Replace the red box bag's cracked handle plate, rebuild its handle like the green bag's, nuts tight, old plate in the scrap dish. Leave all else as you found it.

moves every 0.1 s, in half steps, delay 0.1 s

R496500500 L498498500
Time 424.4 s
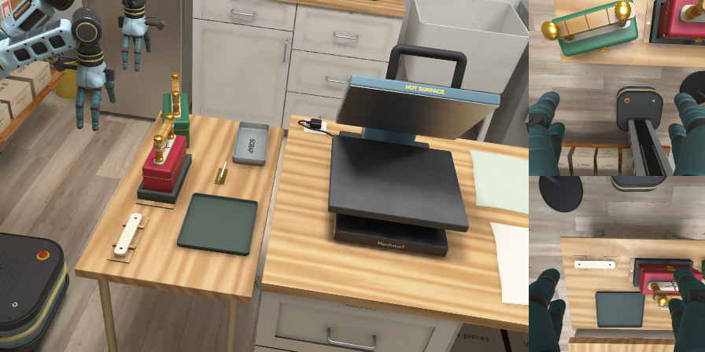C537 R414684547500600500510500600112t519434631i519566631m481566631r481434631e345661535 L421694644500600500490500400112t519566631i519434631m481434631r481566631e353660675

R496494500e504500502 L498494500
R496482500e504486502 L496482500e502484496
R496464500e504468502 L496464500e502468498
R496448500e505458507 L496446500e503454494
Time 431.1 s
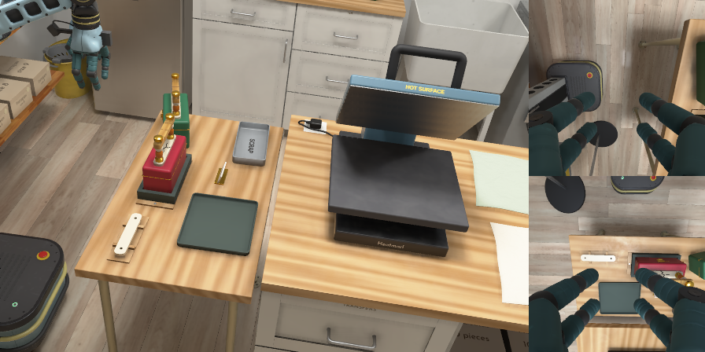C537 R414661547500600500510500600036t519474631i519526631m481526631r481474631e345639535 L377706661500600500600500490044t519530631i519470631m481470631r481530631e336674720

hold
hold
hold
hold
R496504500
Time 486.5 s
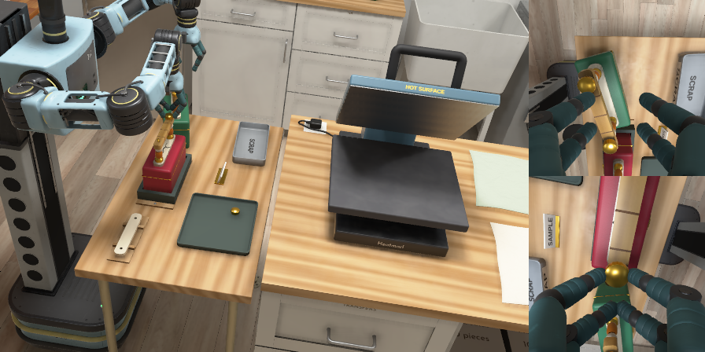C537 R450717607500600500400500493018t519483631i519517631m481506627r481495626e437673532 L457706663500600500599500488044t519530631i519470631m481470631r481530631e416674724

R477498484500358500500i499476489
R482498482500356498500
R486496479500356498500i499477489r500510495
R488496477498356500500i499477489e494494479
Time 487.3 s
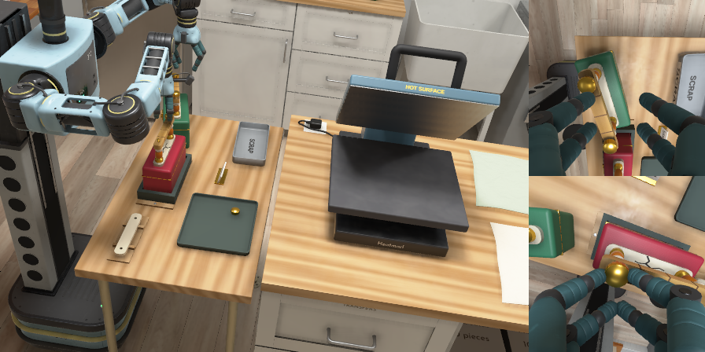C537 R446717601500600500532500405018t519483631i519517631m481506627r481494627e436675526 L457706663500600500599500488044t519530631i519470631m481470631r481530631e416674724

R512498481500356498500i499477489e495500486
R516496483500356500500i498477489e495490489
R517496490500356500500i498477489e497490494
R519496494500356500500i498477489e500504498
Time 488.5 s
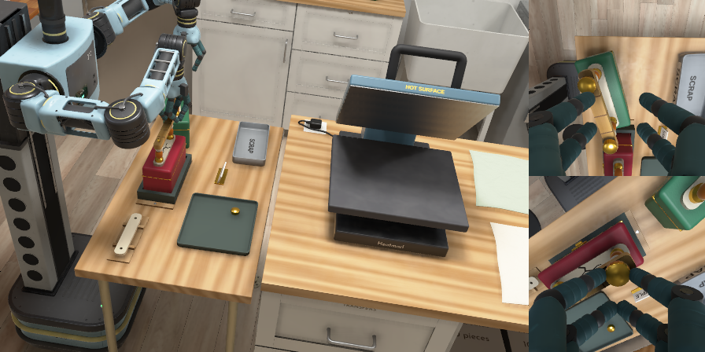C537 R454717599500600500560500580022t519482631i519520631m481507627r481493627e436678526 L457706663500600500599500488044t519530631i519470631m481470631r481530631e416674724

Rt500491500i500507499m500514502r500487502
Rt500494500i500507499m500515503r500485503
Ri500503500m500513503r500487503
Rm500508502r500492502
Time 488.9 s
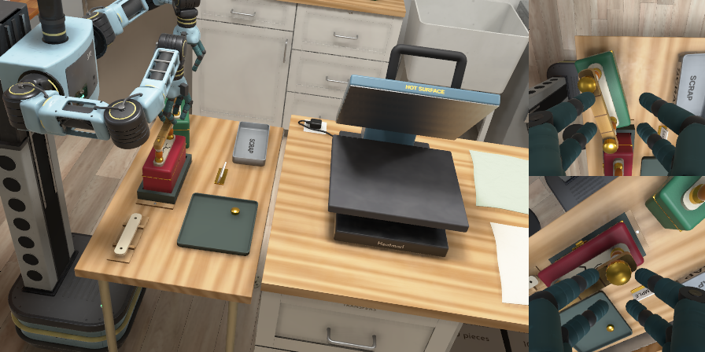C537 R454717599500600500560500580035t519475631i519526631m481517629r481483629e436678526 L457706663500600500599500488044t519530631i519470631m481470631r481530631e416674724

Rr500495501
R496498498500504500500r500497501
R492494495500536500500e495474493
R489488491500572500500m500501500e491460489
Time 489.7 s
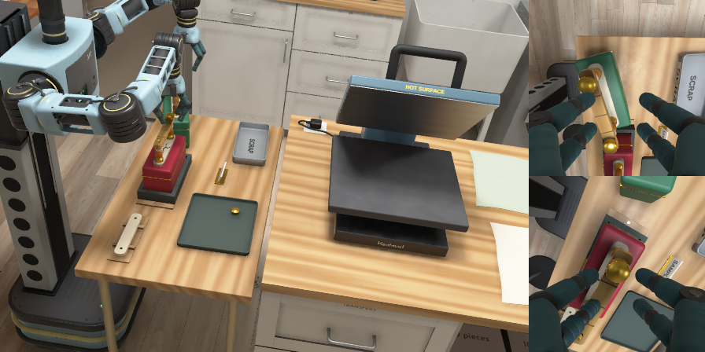C537 R451715598500600500597500526036t519474631i519526631m481526631r481474631e435673524 L457706663500600500599500488044t519530631i519470631m481470631r481530631e416675724

R476498502500646500500
R475498506500646500500e496476504
R479500512500646500500e495472506
R480500516500646500500
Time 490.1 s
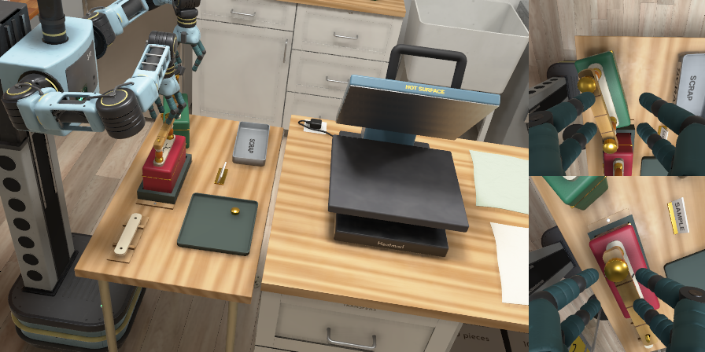C537 R448715598500600500582500443036t519474631i519526631m481526631r481474631e434669523 L457706663500600500599500488044t519530631i519470631m481470631r481530631e416675724

R486500519500648500500
R490498519502648500500
R496498520502646500500
R500498520502646500500
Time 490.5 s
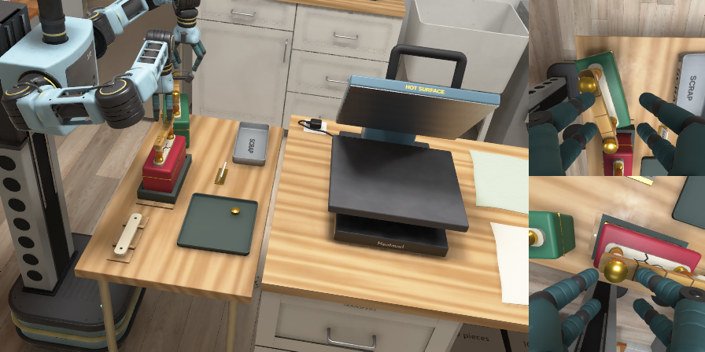C537 R446715602500600500508500400036t519474631i519526631m481526631r481474631e433665526 L457706663500600500599500488044t519530631i519470631m481470631r481530631e416675724

R504498520500646500500e496468524
R510500517500646500500e494466524
R515498515500646500500
R517498510500646500500
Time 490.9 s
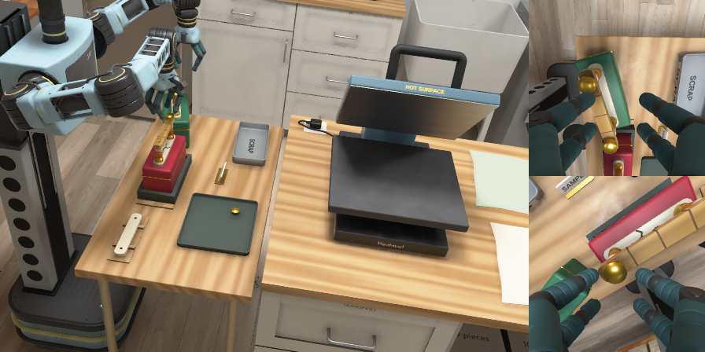C537 R447715605500600500436500423036t519474631i519526631m481526631r481474631e433659530 L457706663500600500599500488044t519530631i519470631m481470631r481530631e416674724

R520498506500646500500
R520500502500646500500
R520498496500646498500
R519498492500646498500
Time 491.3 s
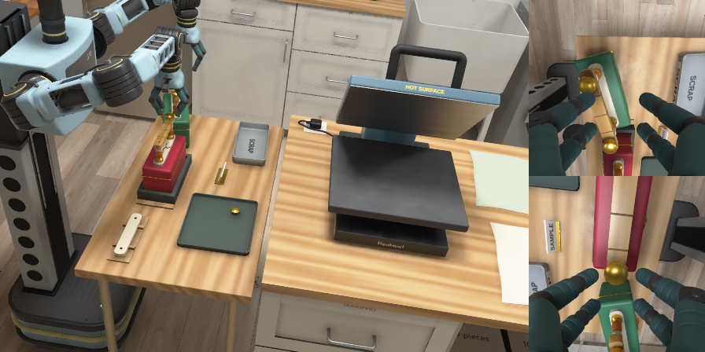C537 R451715607500600500401500511036t519474631i519526631m481526631r481474631e431655533 L457706663500600500599500488044t519530631i519470631m481470631r481530631e416674724

R517500486500646500500
R514504483502644500500
R512506481500636500500e482470500
R506508480500620500500
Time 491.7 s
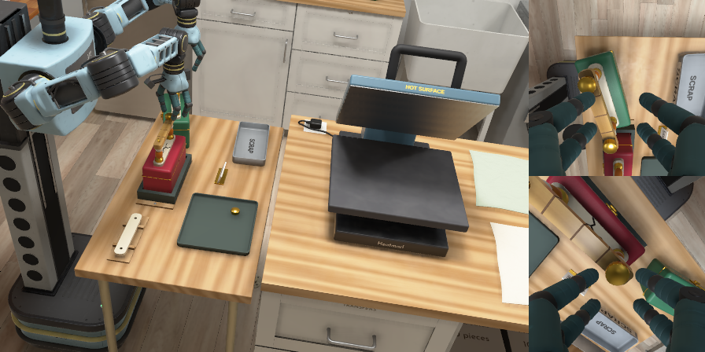C537 R454716605500600500436500577036t519474631i519526631m481526631r481474631e429650533 L457706663500600500599500488044t519530631i519470631m481470631r481530631e416674724

R503506486500580500500
R499504492500540500500
hold
hold
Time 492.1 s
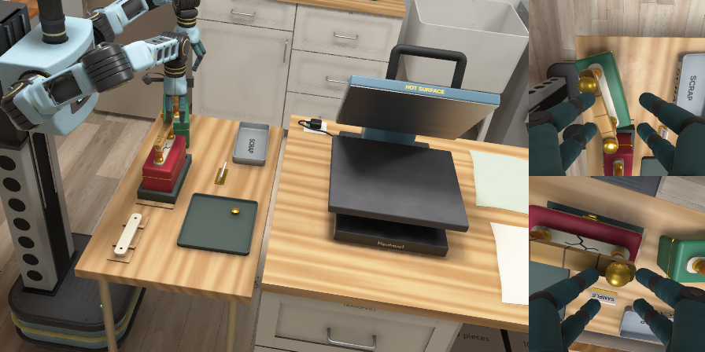C537 R455717603500600500487500599036t519474631i519526631m481526631r481474631e427647533 L457706663500600500599500488044t519530631i519470631m481470631r481530631e416674724

R498498498
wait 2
R498500500
R498500502t500511500i500489500m500489500r500512500
hold
R496500500t500508500i500492500m500492500r500508500
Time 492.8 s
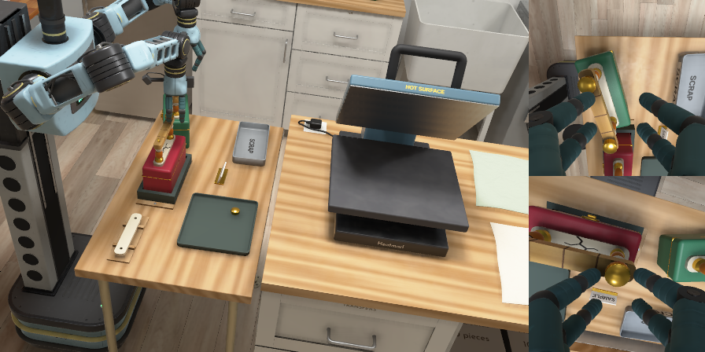C537 R455717603500600500487500599027t519479631i519522631m481521631r481479631e427647533 L457706663500600500599500488044t519530631i519470631m481470631r481530631e416674724

Rt500503499i500495498m500495498r500505498
Rt500508496i500487495m500489495r500511495
Rt500513494i500479491m500482491r500518491
R496498502500480498500t500513494r500516492
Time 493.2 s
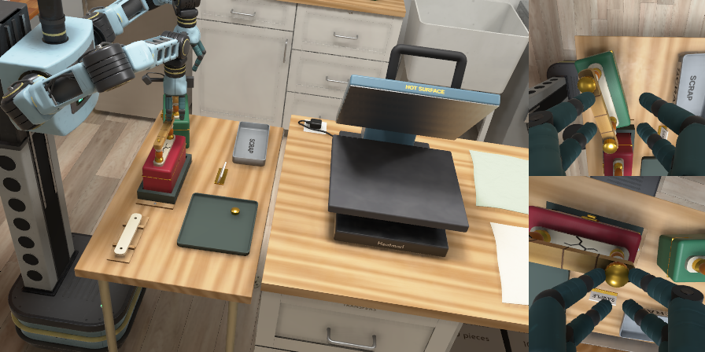C537 R455717603500600500487500599020t519482631i519518631m481511628r481489629e427647533 L457706663500600500599500488044t519530631i519470631m481470631r481530631e416674724

R495498508500444498500t500515495i500478491m500488495r500512495
R491498513500404500500m500490496r500510496
R486498517500378500500
R482498516500364500500
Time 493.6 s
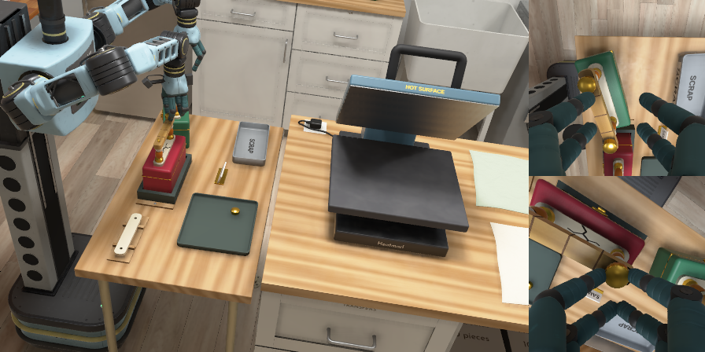C537 R454717605500600500451500587018t519483630i519518630m481506627r481494627e428648534 L457706663500600500599500488044t519530631i519470631m481470631r481530631e416674724

R479498512500358500500
R475498508500354500500
R474498504500354500500
R474498500500354500500
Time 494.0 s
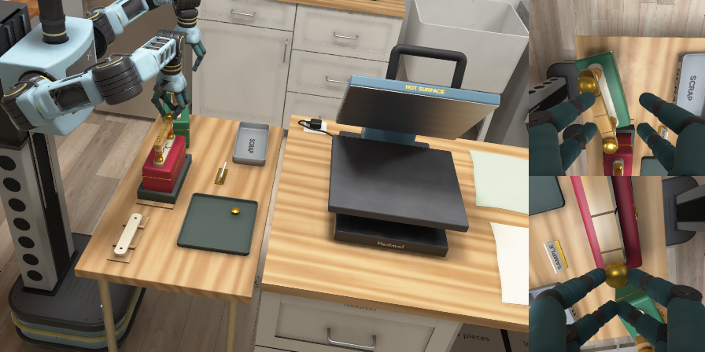C537 R452717607500600500405500532018t519483631i519517630m481506627r481494627e431654533 L457706663500600500599500488044t519530631i519470631m481470631r481530631e416674724

R474498494500354500500
R477498490500354500500e507524487
R479498484500356500500e504520482
R482498480500356500500
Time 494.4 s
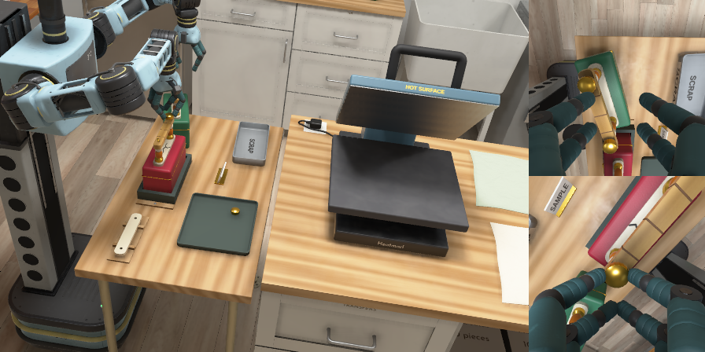C537 R448717606500600500415500447018t519483631i519517631m481506627r481494627e433659531 L457706663500600500599500488044t519530631i519470631m481470631r481530631e416674724

R486498479500354500500
R490498475500354500500
R494498475500354500500
R500498476500354500500
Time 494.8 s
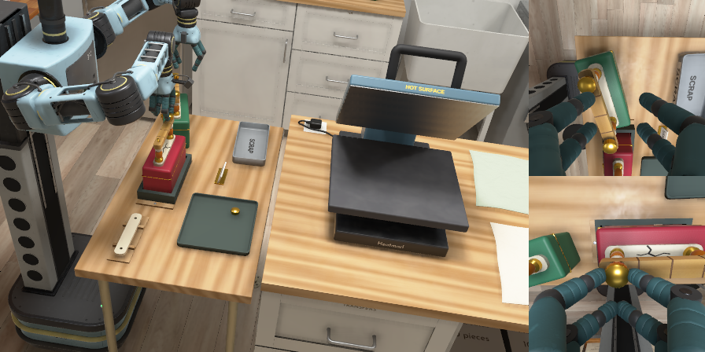C537 R446717603500600501497501400018t519483631i519518631m481506627r481494627e433663527 L457706663500600500599500488044t519530631i519470631m481470631r481530631e416674724

R506498476500354498500
R510498479500354498500
R514498481500356498500e501520490
R517498486498354498500e502516496
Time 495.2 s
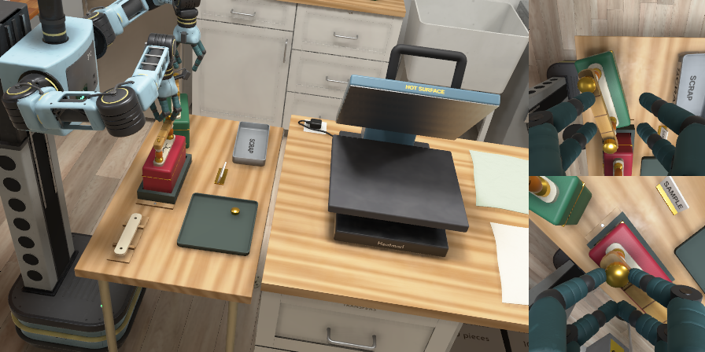C537 R447717599500600501575500434018t519483631i519518631m481506627r481494627e434669524 L457706663500600500599500488044t519530631i519470631m481470631r481530631e416674724

R519498492500354500500e504516500
R520498496500354500500
R520498500500354500500
R518498506500360498500
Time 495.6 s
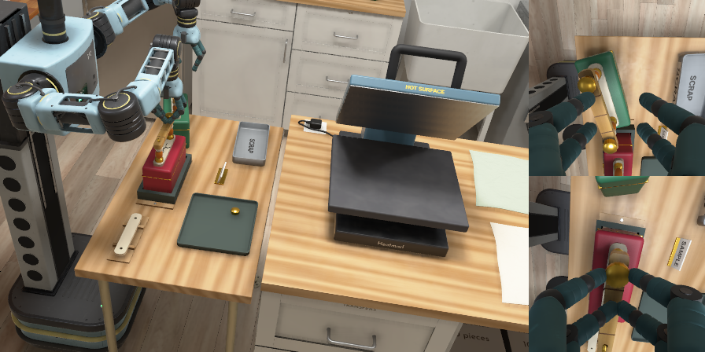C537 R450717598500600500600500505018t519483631i519518631m481506627r481494627e434672524 L457706663500600500599500488044t519530631i519470631m481470631r481530631e416674724

R515498509500370498500
R509498509500398498500t500507498i500488496m500495498r500505498
R506498505500440500500t500499500i500501500m500501500r500501500
Rt500498500i500502500m500502500r500498500
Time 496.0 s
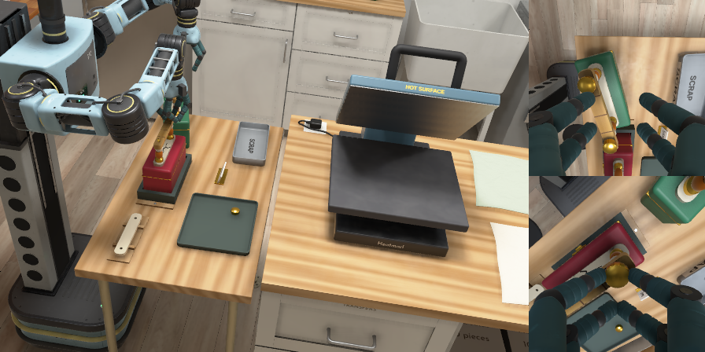C537 R454717600500600500564500577019t519483631i519518631m481506627r481494627e436674526 L457706663500600500599500488044t519530631i519470631m481470631r481530631e416674724

Rt500496500i500504500m500504500r500496500
Rt500492500i500508500m500512502r500487502
Rt500491500m500514503r500485503
R496500498t500496500i500504500m500513503r500486503
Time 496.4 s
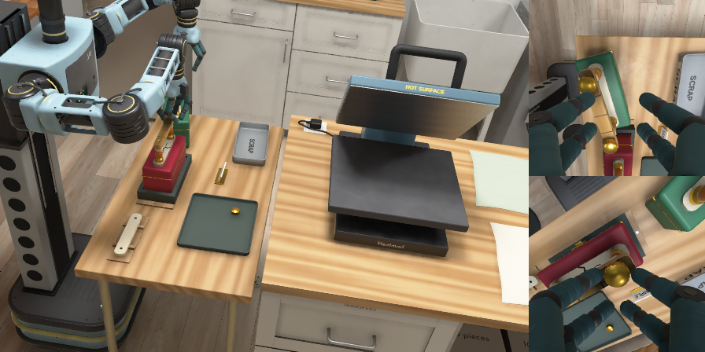C537 R454717600500600500560500580028t519478631i519522631m481511628r481490628e436675527 L457706663500600500599500488044t519530631i519470631m481470631r481530631e416674724

Rm500509502r500491502
R494496495500520500500r500494501
R491490491500554500500m500503501
R487488489500592500500
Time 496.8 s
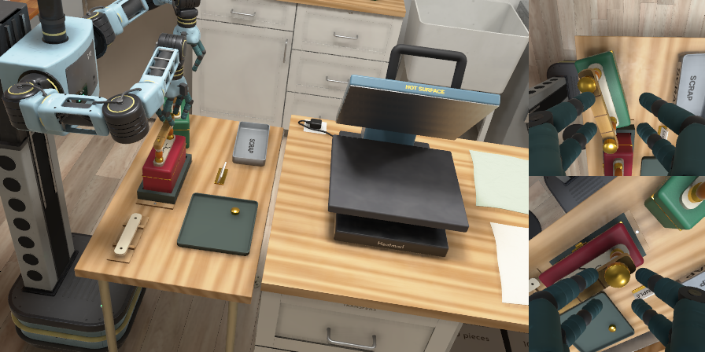C537 R454717599500600500565500576036t519474631i519527631m481524631r481476631e436675526 L457706663500600500599500488044t519530631i519470631m481470631r481530631e416674724

R481490488500622498500m500502500
R477496490500638500500m500501500e491478487
R474498494500644500500
R474500500502646500500
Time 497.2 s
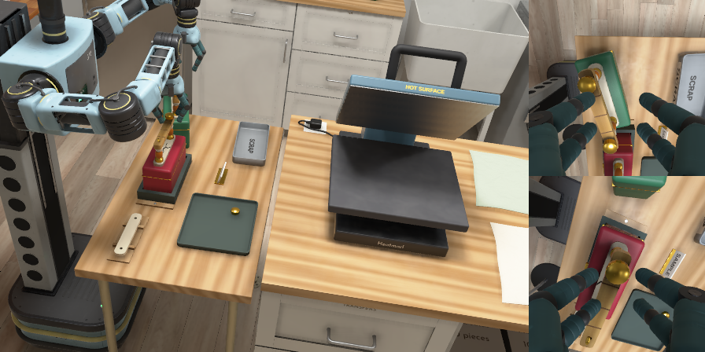C537 R451716598500600500597500525036t519474631i519527631m481526631r481474631e435672524 L457706663500600500599500488044t519530631i519470631m481470631r481530631e416674724

R475498506500648500500
R479498510500648500500
R481498514500648500500
R484500517500648500500e497470514
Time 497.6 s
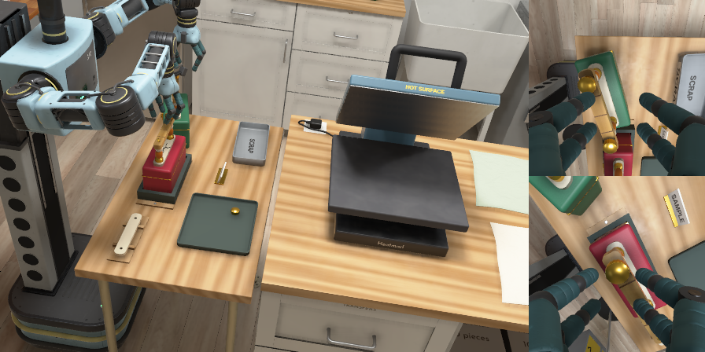C537 R447716599500600500574500433036t519474631i519527631m481526631r481474631e434668524 L457706663500600500599500488044t519530631i519470631m481470631r481530631e416674724

R488500519502646500500
R494498520502646500500
R498498520500648500500
R502498520500648500500
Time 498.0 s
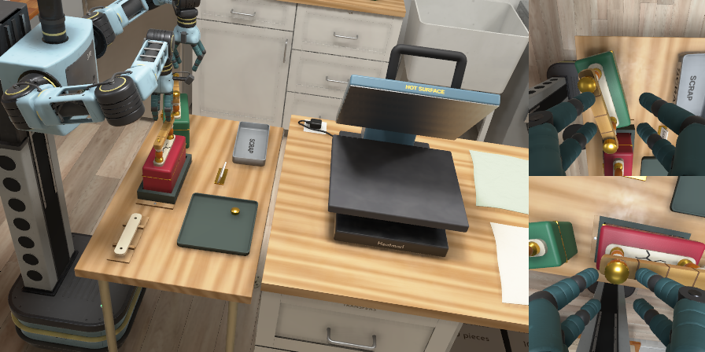C537 R446716603500600500495500400036t519474631i519527631m481526631r481474631e433663527 L457706663500600500599500488044t519530631i519470631m481470631r481530631e416674724

R508498519500648500500
R512500517500646500500e492468521
R517498512500646500500
R517500508500648500500
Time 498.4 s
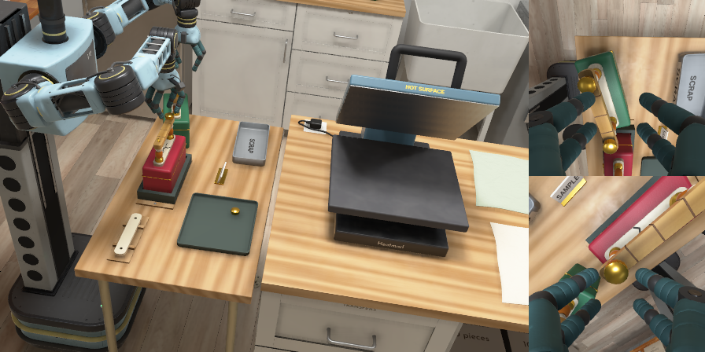C537 R447716606500600500419500441036t519474631i519527631m481526631r481474631e433658531 L457706663500600500599500488044t519530631i519470631m481470631r481530631e416674724

R520498502500648498500
R520498498500648498500
R521498494500646498500
R519500488500646500500
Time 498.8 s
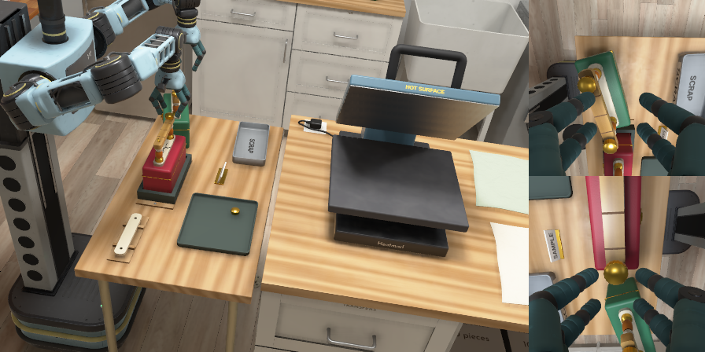C537 R451716607500600500403500526036t519474631i519527631m481526631r481474631e431653533 L457706663500600500599500488044t519530631i519470631m481470631r481530631e416674724

R516502483502646500500
R512504481502642500500
R508508479500632500500e480470500
R504508482500602500500
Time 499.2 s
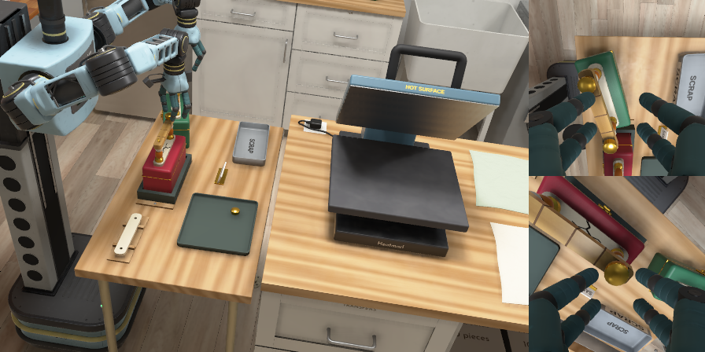C537 R454716605500600500448500585036t519474631i519527631m481526631r481474631e428649534 L457706663500600500599500488044t519530631i519470631m481470631r481530631e416674724

R499504490500560500500
hold
hold
hold
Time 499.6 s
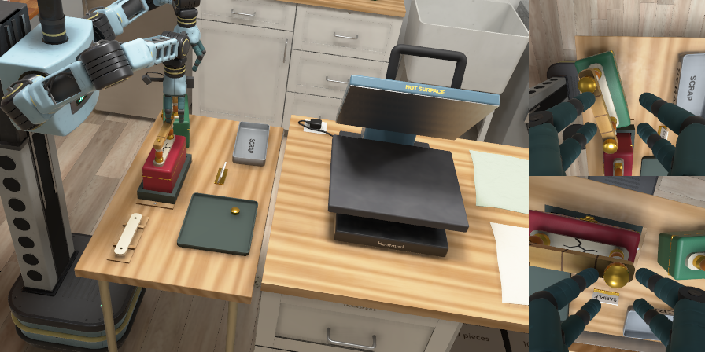C537 R455717603500600500491500600036t519474631i519527631m481526631r481474631e426645534 L457706663500600500599500488044t519530631i519470631m481470631r481530631e416675724

hold
hold
R498500498
hold
R498502498
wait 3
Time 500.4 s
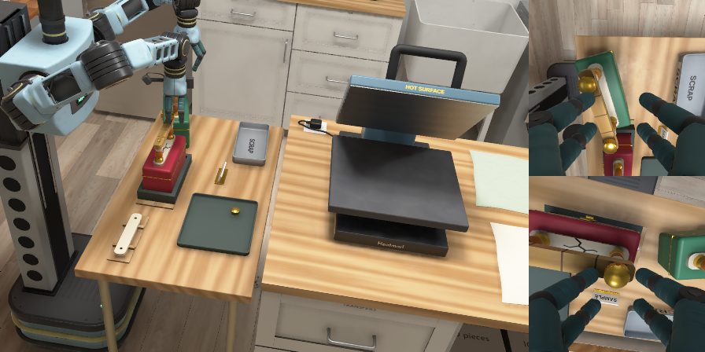C537 R455718603500600500491500600036t519474631i519527631m481526631r481474631e426645534 L457706663500600500599500488044t519530631i519470631m481470631r481530631e416675724

R498498500
Rt499506500i500494500m500494500r500506500
Rt499512500i500488500m500488500r500512500
Rt500502500i500497500m500498500r500502500
Rt500506498i500490497m500490497r500510497
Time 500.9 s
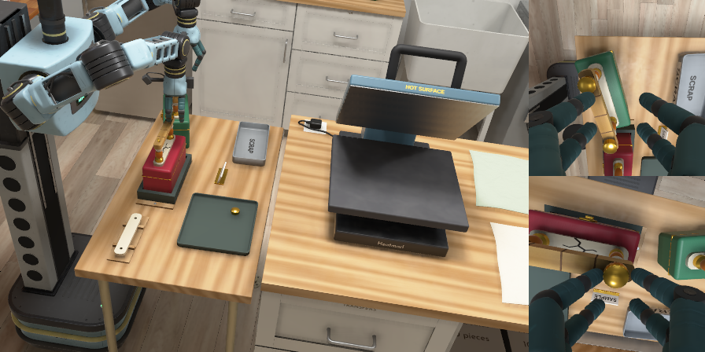C537 R455717603500600500491500600023t518481631i519520631m481519631r481481631e426645534 L457706663500600500599500488044t519530631i519470631m481470631r481530631e416675724

Rt500510496i500484494m500485494r500515494
Rt500516494i500477490m500477490r500523490
R498498500500494500500i500479491m500483493r500517493
R496498504500462500500t500515495i500479491
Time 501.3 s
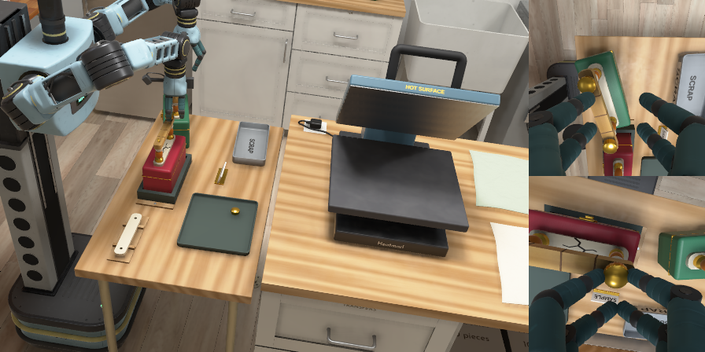C537 R455718603500600500491500600018t519482630i519517630m481506626r481494626e426645534 L457706663500600500599500488044t519530631i519470631m481470631r481530631e416675724

R493496509500424500500
R491498515500388500500
R486498517500368498500
R481498514500358498500
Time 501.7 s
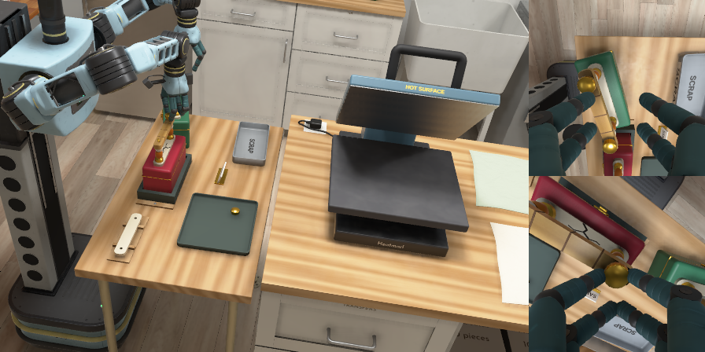C537 R454718605500600500455500589018t519483630i519517630m481506626r481494626e428648534 L457706663500600500599500488044t519530631i519470631m481470631r481530631e416675724

R477498512500354500500
R475498508500354500500
R474498504500354500500
R474498498500354500500
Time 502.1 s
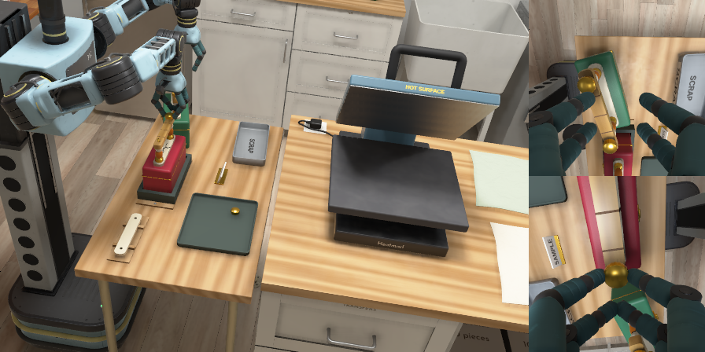C537 R451717607500600500401500513018t519483630i519517630m481506627r481494626e431654534 L457706663500600500599500488044t519530631i519470631m481470631r481530631e416675724

R475498492500354500500e509524487
R477498488500352500500e505520484
R479498484500352500500e506524480
R484498480500354500500
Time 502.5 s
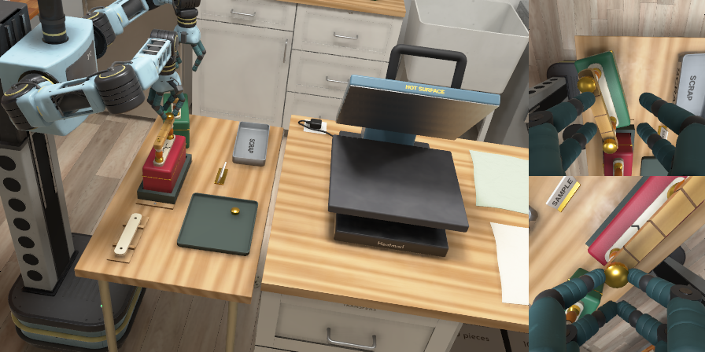C537 R447717606500600500427500432018t519483630i519517630m481506627r481494626e433658531 L457706663500600500599500488044t519530631i519470631m481470631r481530631e416674724

R488498477500354500500
R494498475500354498500
R498498476500352498500
R502498476500352500500
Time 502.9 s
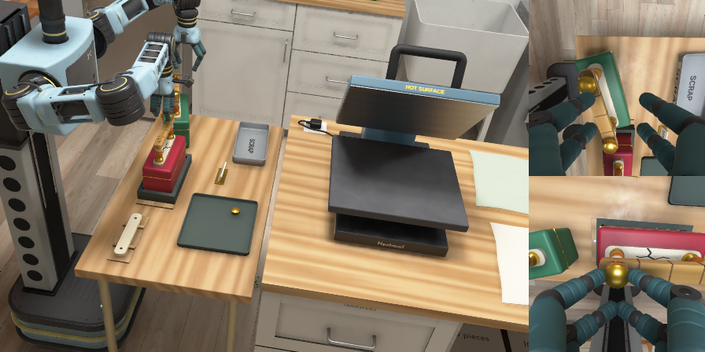C537 R446717602500600501506501400018t519483630i519517631m481506627r481494626e433663527 L457706663500600500599500488044t519530631i519470631m481470631r481530631e416674724

R508498479498354500500
R512496481498354500500e501520488
R515498485500354498500e501516492
R517498490500352500500
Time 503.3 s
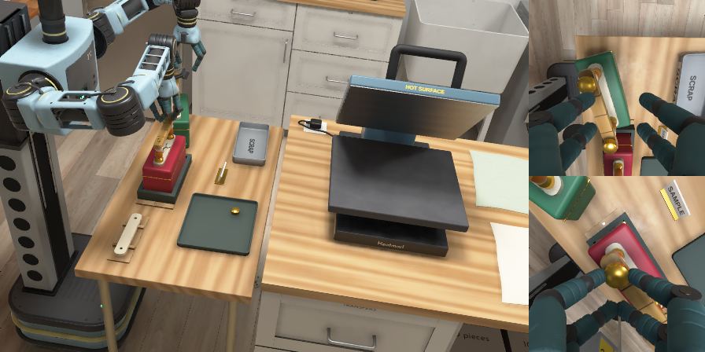C537 R447717599500600500574500433018t519483630i519517631m481506627r481494626e434668524 L457706663500600500599500488044t519530631i519470631m481470631r481530631e416674724

R519498494500352500500
R520498500500352500500
R520498504500354500500
R517496508500364500500
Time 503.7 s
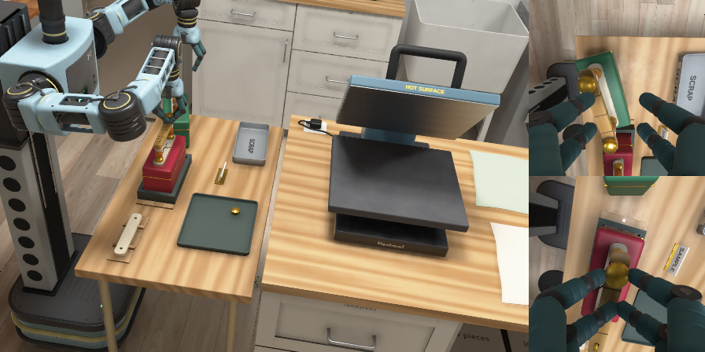C537 R451717598500600500597500526018t519483630i519517631m481506627r481494626e435672524 L457706663500600500599500488044t519530631i519470631m481470631r481530631e416674724

R513498509500380498500t500510496i500483493m500493497r500507497
R507498507500418498500t500504499i500494498m500498499r500502499
Rt500499500i500501500m500501500r500499500
R498498500500486500500t500497500i500503500m500503500r500497500
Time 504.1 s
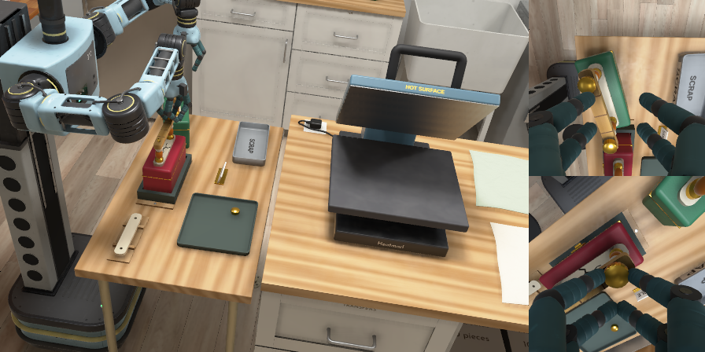C537 R454717600501600500562500579020t519482631i519518631m481506627r481494627e436674526 L457706663500600500599500488044t519530631i519470631m481470631r481530631e416674724

Rt500495500i500505500m500505500r500495500
Rt500491500i500509500m500513502r500487502
Rt500494500i500506500m500514503r500485503
Rt500497500i500503500m500513503r500487503
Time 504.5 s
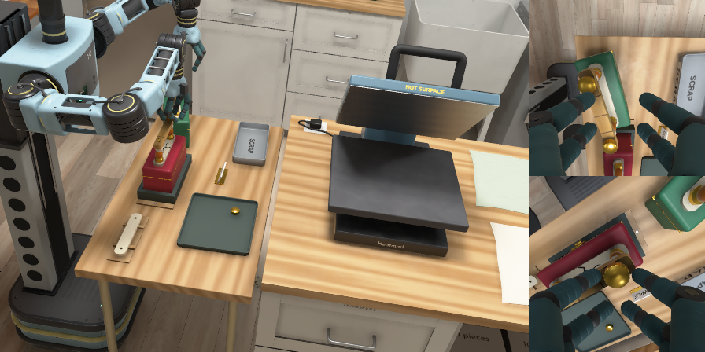C537 R454717600500600500559500580033t519475631i519525631m481514628r481486628e436674527 L457706663500600500599500488044t519530631i519470631m481470631r481530631e416674724

R498498498500506500500r500492502
R495494493500534500500m500505501r500495501
R489490491500570500500m500503501r500497501
R483490488502602500500e493484487
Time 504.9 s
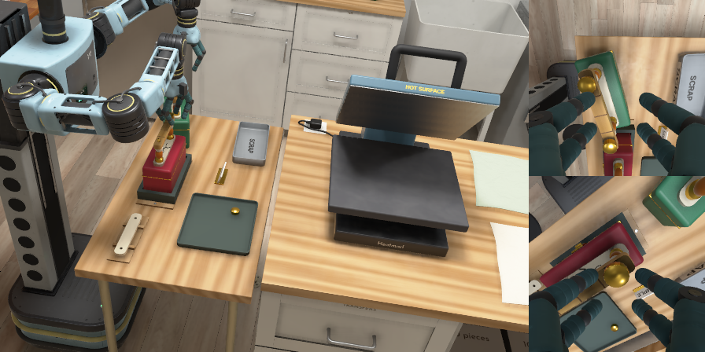C537 R454717600500600500568500573036t519474631i519526631m481524630r481475630e436674526 L457706663500600500599500488044t519530631i519470631m481470631r481530631e416674724

R479494488502622500500e491480485
R477496492500632500500e491478487
R476498496500636500500
R476498500500638500500
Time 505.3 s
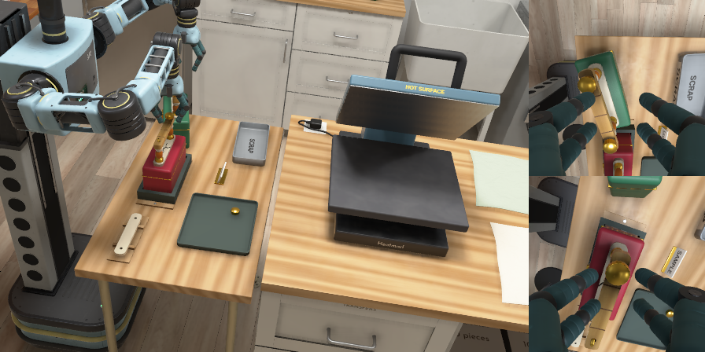C537 R451716598500600500598500520036t519474631i519526631m481526631r481474631e434671524 L457706663500600500599500488044t519530631i519470631m481470631r481530631e416674724

R478498504500638500500
R479498508500638500500
R481500512502638500500
R484500517502638500500e497472514
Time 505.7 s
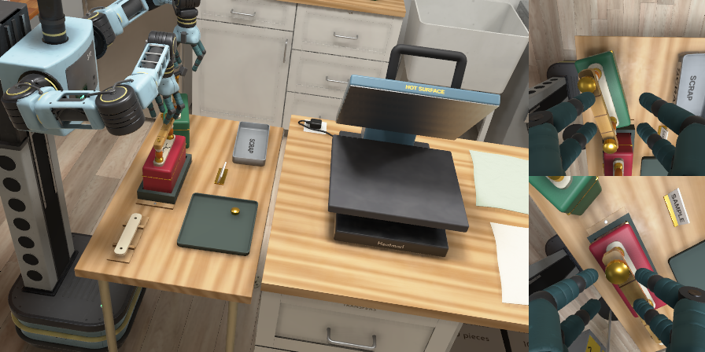C537 R447716599500600500574500433036t519474631i519526631m481526631r481474631e434668524 L457706663500600500599500488044t519530631i519470631m481470631r481530631e416675724

R488500519500638500500
R492498519500638500500
R498498520500638500500
R502498520500638500500
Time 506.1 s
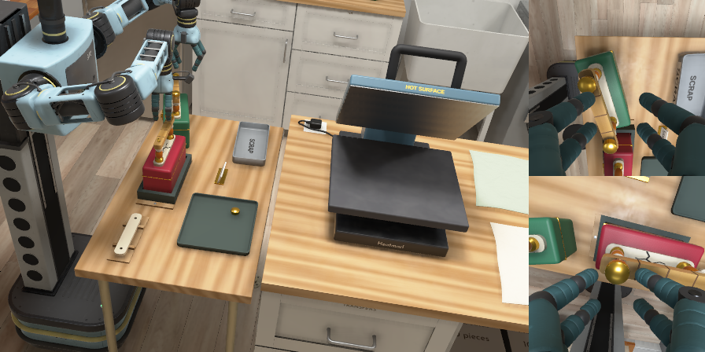C537 R445716603500600500501500400036t519474631i519526631m481526631r481474631e433663527 L457706663500600500599500488044t519530631i519470631m481470631r481530631e416674724

R506498519500638500500
R508500517500638498500
R513498513500638498500e492470519
R515500509502638498500e490470517
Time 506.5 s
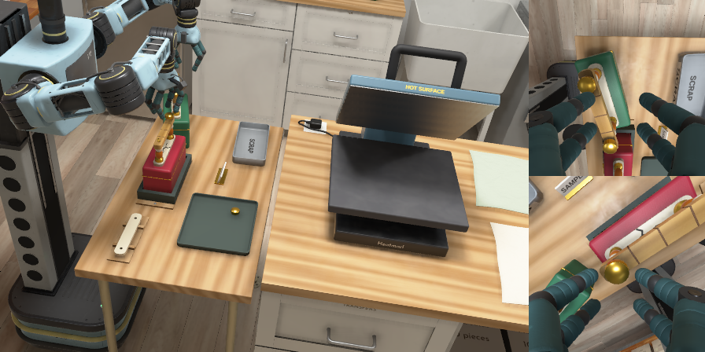C537 R447716606500600500427500432036t519474631i519526631m481526631r481474631e433659531 L457706663500600500599500488044t519530631i519470631m481470631r481530631e416674724

R518498506502638500500e489470515
R520500500502638500500
R520502496500636500500
R519506494500626500500
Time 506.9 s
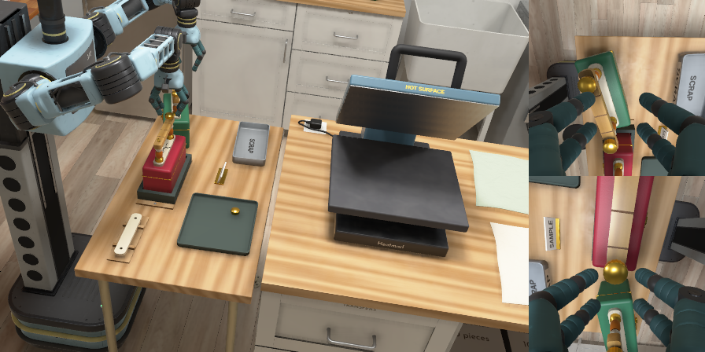C537 R450716607500600500400500509036t519474631i519526631m481526631r481474631e431653533 L457706663500600500599500488044t519530631i519470631m481470631r481530631e416674724

R515506491500612500500
R509504493500574498500
R503502494500538498500
hold
